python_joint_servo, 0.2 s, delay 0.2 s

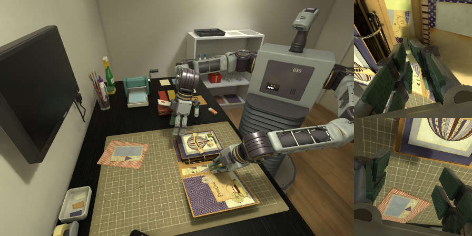R joints 77 54 -63 95 71 -100 83, 643 -336 110, 22 -10 -97, 72 68 9, 73. L joints 84 7 -85 53 108 -71 10, 683 -113 27, -6 -51 -86, 50 73 -47, 14. Torso joints 138. Camera 1170 17 626, -67 -45 -59, -56 83 0
right.servo_j([1.340, 0.943, -1.095, 1.661, 1.235, -1.747, 1.443])
right.gripper.move(0.073)
left.servo_j([1.474, 0.129, -1.482, 0.933, 1.881, -1.243, 0.182])
left.gripper.move(0.014)
torso.move(0.138)

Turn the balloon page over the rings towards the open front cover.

right.servo_j([1.262, 0.965, -1.014, 1.834, 1.441, -1.773, 1.583])
right.gripper.move(0.068)
left.servo_j([1.470, 0.128, -1.484, 0.936, 1.880, -1.238, 0.185])
